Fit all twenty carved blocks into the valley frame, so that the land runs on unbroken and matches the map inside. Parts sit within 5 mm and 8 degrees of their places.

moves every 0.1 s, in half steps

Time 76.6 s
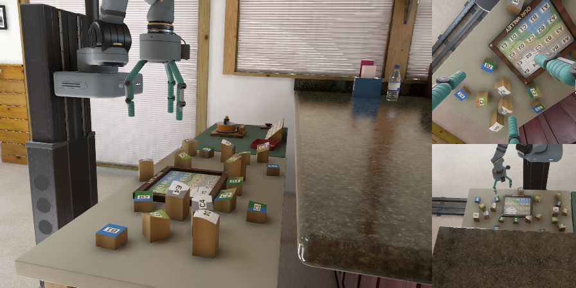C513 R464532462500600501523499597128e436417493

hold
B500495500
B500482500
B500466500
B500454500
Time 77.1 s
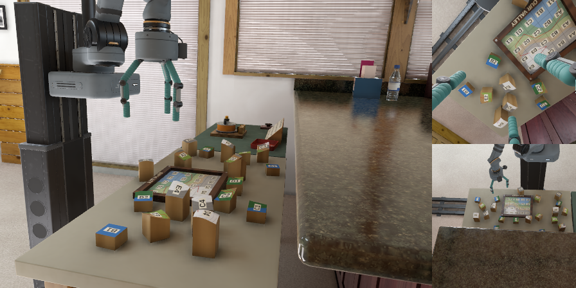C513 R461532450500600500523500597128e434417481

B500449500
B500454500
B500466499
B500483499
hold
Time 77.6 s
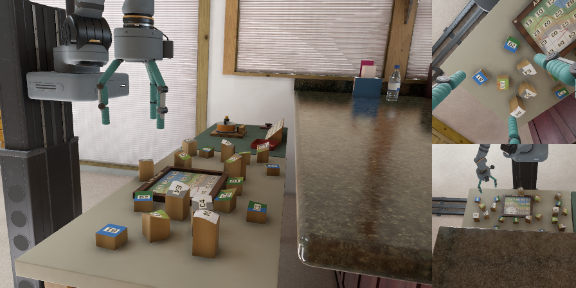C513 R457532434500600501523499597128e430417465

hold
hold
hold
hold
hold
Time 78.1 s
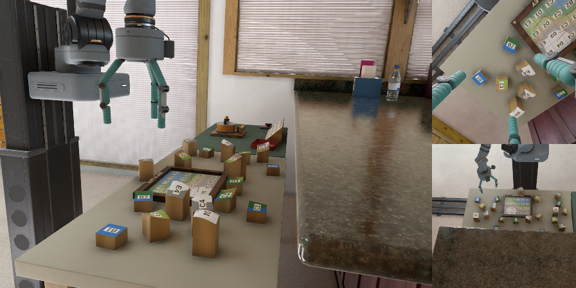C513 R458532435500600501523499597128e430417466

hold
hold
hold
Re495506506
R500498500e493510509
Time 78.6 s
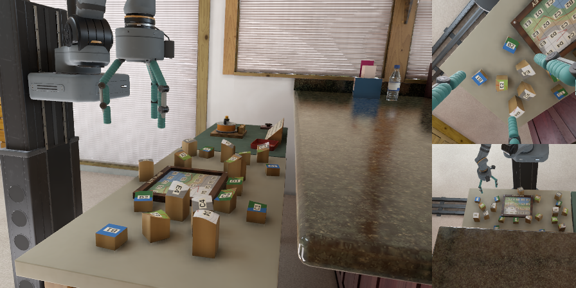C513 R458532435500600501523499597128e430417466

Re491514511
Re489516511
Re487522513
Re487524515
Re487528515
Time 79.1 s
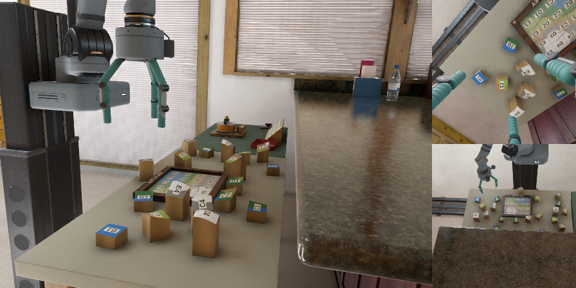C513 R458532435500600501523500597128e426424471

Re486530517
Re486534517
Re485536515
R500498500e487536515
Re489536513
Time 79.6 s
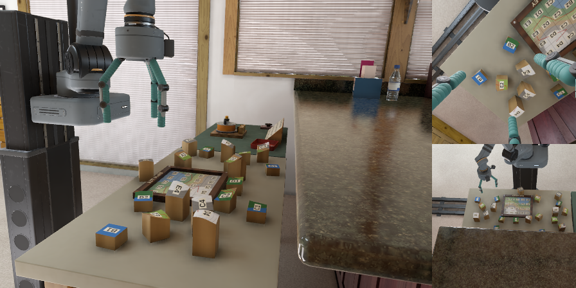C513 R458532435500600501523500597128e423431474

R500500500e489538511
Re489540509
Re491540509
Re493540507
R500502500e493540507
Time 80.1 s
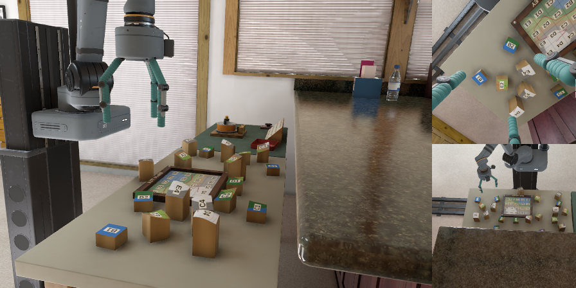C513 R458532435500600501523499597128e420442477

Re495536506
Re496532504
Re498526502
Re498522502
Re500518500
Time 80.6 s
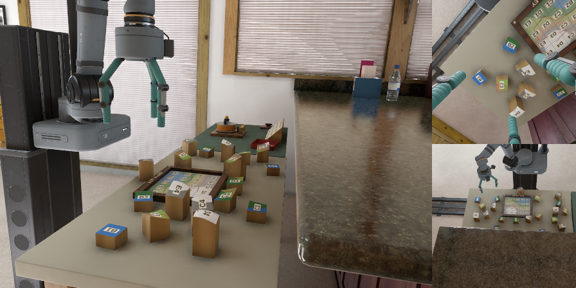C513 R458532435500600501523499597128e419450478

R500502500
Re500508500
hold
hold
hold
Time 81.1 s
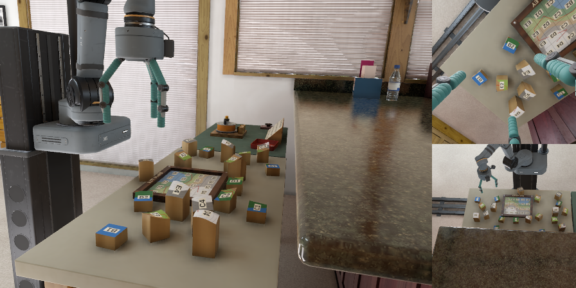C513 R458532435500600501523499597128e419452478

R502504500500500500460
R510514505500502500460
R521530510500502500460
R545562518500504500460
R566590524500508500460
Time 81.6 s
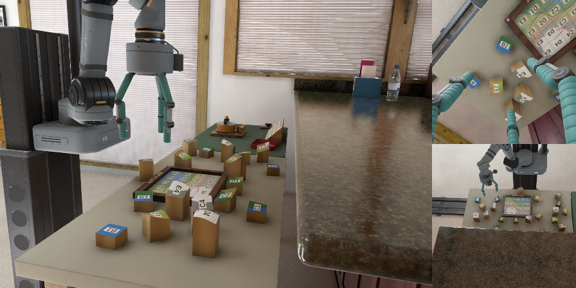C513 R464542438499600501525499597101e423452478

R578604529500510500461
R574600529498508500500
R552572523498506498500
R531542515
R514518505
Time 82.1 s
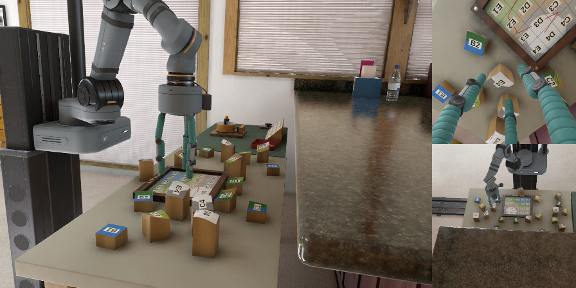C513 R478561444499600501531500595066e439457474

hold
hold
R500498500500502500500
hold
R500500500500500500500
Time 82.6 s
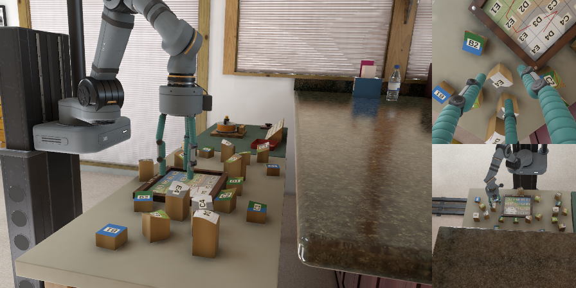C513 R479561444499600500532500595066e439457474

R500504500
R502516500
R502530498
R502540498500498500500
R500542500
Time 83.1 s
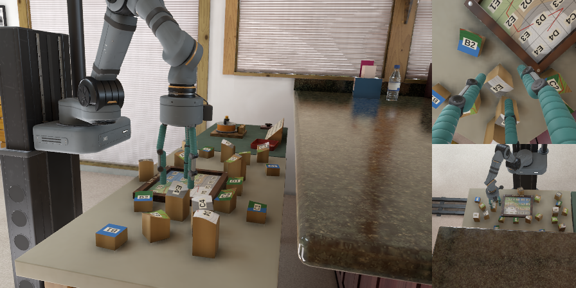C513 R479568444499600501530500595066e442458473

R500532500
R500520500500500498460
R500512500500500498460
R500506500500500500460
R500502500500500500460
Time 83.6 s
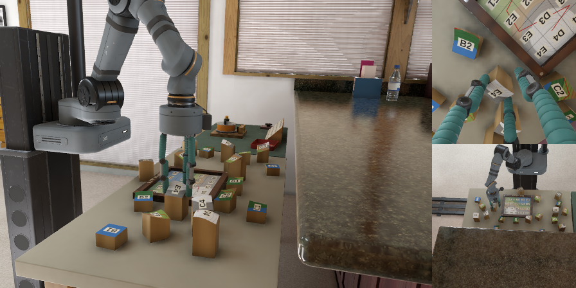C513 R479572444500600501530500595053e444460471

R500500500500500500460
R500500500500500500460
R500500500500500500460
hold
hold
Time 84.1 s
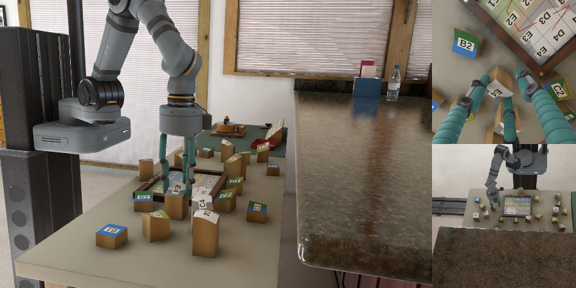C513 R479572444500600501530500595052e444460471

hold
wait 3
R503486506
R508468519500498500500
R522456548500494500500
R533454575500492500500
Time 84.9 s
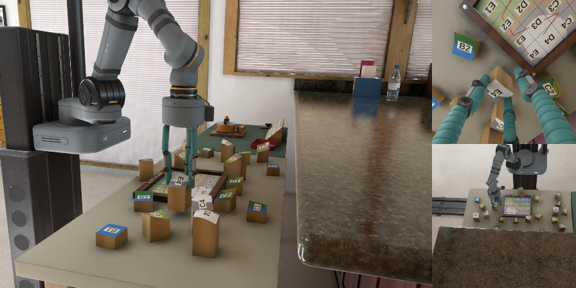C513 R481567448500600501529499596052e442458475

R544470596500492502500
R545488598500492502500
R534500573502492500500
R518502542
R507502517502498500500
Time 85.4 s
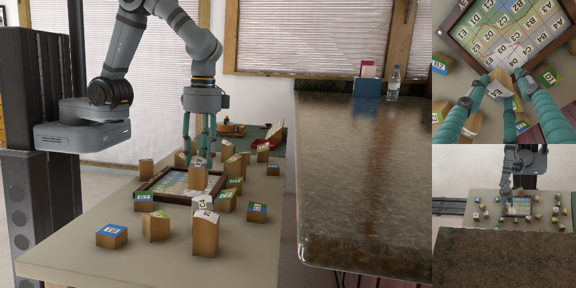C513 R490563469499600500522500597052e446456488

hold
hold
hold
hold
R500500500
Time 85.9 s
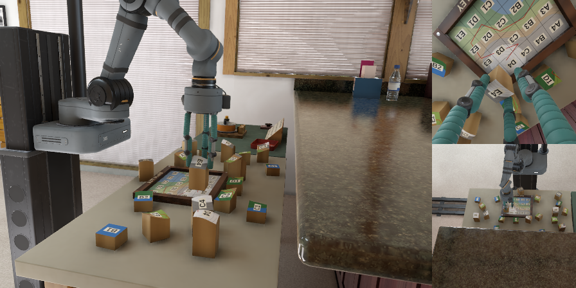C513 R490563470499600501522500598052e446456488

hold
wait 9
R500506498500502498500
R502512498
R502518498
R502520498
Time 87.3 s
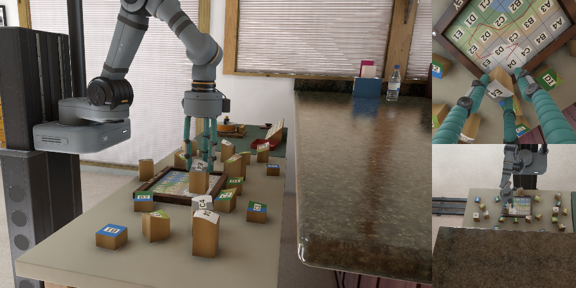C513 R491566469500600501523499597052e447456487

R500522498
R500522498
R502516498
R502510498
R500504498
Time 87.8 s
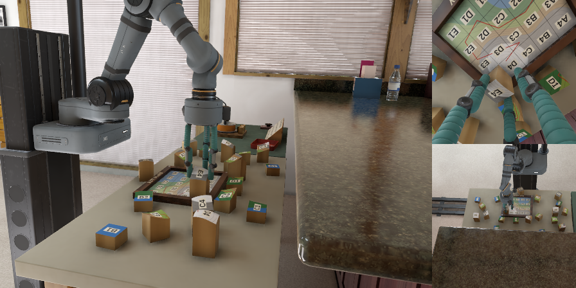C513 R491570469499600501523499597052e450458486

hold
hold
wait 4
R500500500500500500510
R500500500500500500508
hold
